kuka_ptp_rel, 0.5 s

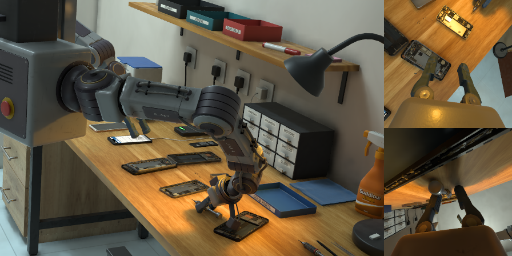R joints 114 71 24 95 17 -41 44, 344 -314 16, 12 70 -71, -98 18 0, 26. L joints 115 22 54 109 20 -9 102, 381 -17 124, 11 -60 -79, -98 -19 1, 40. Torso joints 402. Base. Camera -850 -1220 688, 74 61 -30, 66 -74 11

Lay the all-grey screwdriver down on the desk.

R: PTP_REL {A1 2.56, A2 1.00, A3 -1.00, A4 0.78, A5 2.06, A6 -0.35, A7 -0.72}
R: GRIP(32.1)
L: PTP_REL {A1 -0.04, A2 -0.02, A3 0.05, A4 0.34, A5 -0.01, A6 0.30, A7 0.17}
